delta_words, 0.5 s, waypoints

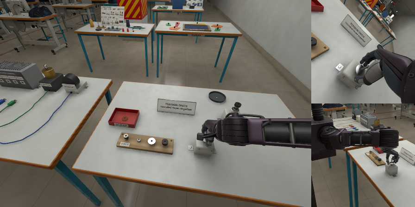R 194 456 309, 0 100 0, 9 0 100, 38, tips 13 14 104, 20 64 105, 5 65 106, -8 34 52, -18 34 47. Base. Camera 539, 0 67 74, 100 0 0

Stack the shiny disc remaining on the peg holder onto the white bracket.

R left 6 up 68 away 1 open 1t500499500i500501500m500500500r500499503l500499502 B500500500
